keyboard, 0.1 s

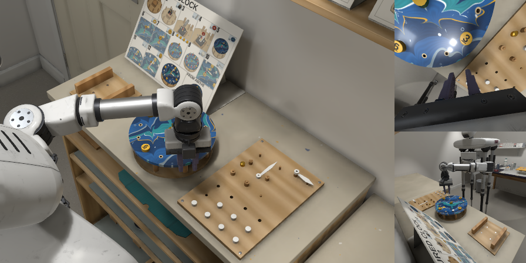R -10 943 796, 0 100 0, 100 0 10, 25. Base. Camera 1020, 1 72 70, 100 -2 0

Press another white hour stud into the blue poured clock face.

> d5 f11 s20
